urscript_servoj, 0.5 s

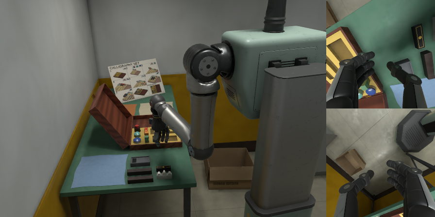R joints 86 47 -110 106 -68 -9 8, 470 -247 157, 0 0 -100, -77 64 0, 30, tips 0 -25 145, 23 23 147, 0 23 146, -23 23 146. L joints -2 -3 16 109 1 -104 -55, 441 323 91, 5 -3 -100, -79 61 -5, 28, tips 0 24 145, 23 -23 147, 0 -22 146, -23 -22 147. Torso joints 889. Base. Camera -769 545 858, 89 -18 -42, -22 -98 -4
servoj([1.4981, 0.8160, -1.9184, 1.8565, -1.1944, -0.1568, 0.1473]) # right
rq_move(194) # right
set_thumb([0.000, -0.025, 0.145]) # right
set_index([0.023, 0.023, 0.147]) # right
set_middle([0.000, 0.023, 0.146]) # right
set_ring([-0.023, 0.023, 0.146]) # right
servoj([-0.0335, -0.0510, 0.2860, 1.8950, 0.0119, -1.8096, -0.9539]) # left
rq_move(198) # left
set_thumb([0.000, 0.024, 0.145]) # left
set_index([0.023, -0.023, 0.147]) # left
set_middle([0.000, -0.022, 0.146]) # left
set_ring([-0.023, -0.022, 0.147]) # left
set_torso([0.889])
set_base([0.000, 0.000, 0.0000])

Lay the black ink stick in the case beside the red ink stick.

set_index([0.023, 0.023, 0.146]) # right
set_middle([0.000, 0.023, 0.147]) # right
set_ring([-0.023, 0.022, 0.146]) # right
servoj([-0.2597, -0.0968, 0.3095, 2.0744, 0.1246, -1.7565, -0.7430]) # left
set_middle([0.000, -0.023, 0.147]) # left
set_ring([-0.023, -0.021, 0.147]) # left
set_base([0.000, 0.000, 0.0001])
